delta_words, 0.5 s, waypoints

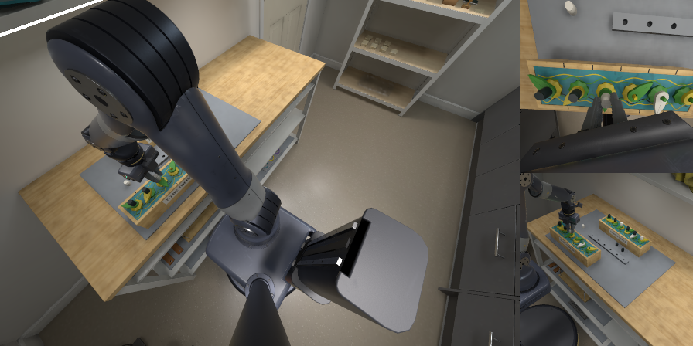R -366 547 278, 0 100 0, 25 0 97, 18. Base. Camera 674, 0 88 47, 100 0 0

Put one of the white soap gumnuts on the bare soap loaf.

R left 1 down 12 close 5 B500500500
